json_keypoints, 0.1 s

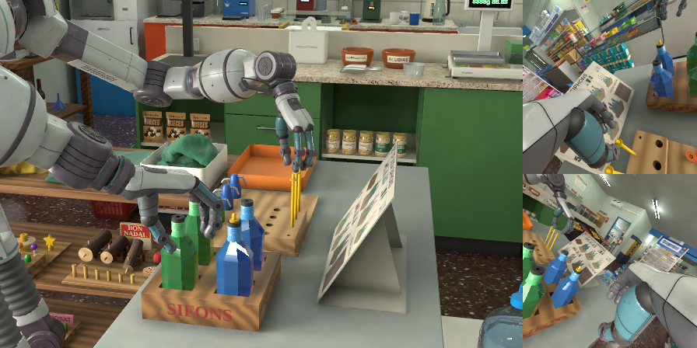R 481 -445 255, 30 10 -95, 89 32 32, 49, tips 22 23 153, 30 93 154, 6 93 154. L 727 76 225, 0 0 -100, -50 87 0, 31, tips 21 -32 153, 34 -83 155, 9 -84 155. Camera 538 -1571 743, 6 95 -32, 100 -6 1
{"right": {"points": [444.6, -457.9, 369.1, 449.7, -456.4, 244.3, 511.7, -434.3, 266.4], "thumb": [21.5, 23.2, 153.0], "index": [29.7, 93.3, 154.4], "middle": [6.0, 92.8, 154.0]}, "left": {"points": [726.8, 75.9, 344.6, 714.4, 97.8, 224.6, 739.6, 53.7, 224.7], "thumb": [21.4, -32.3, 152.8], "index": [33.9, -83.3, 155.0], "middle": [9.0, -83.5, 154.7]}}

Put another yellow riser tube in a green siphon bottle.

{"right": {"points": [444.3, -458.2, 369.4, 449.4, -456.7, 244.5, 511.6, -434.6, 266.7], "thumb": [21.6, 23.1, 152.9], "index": [29.7, 93.4, 154.1], "middle": [6.0, 92.6, 154.2]}, "left": {"points": [725.9, 75.1, 339.6, 713.8, 97.5, 219.6, 739.1, 53.3, 219.6], "thumb": [21.4, -32.2, 152.8]}}
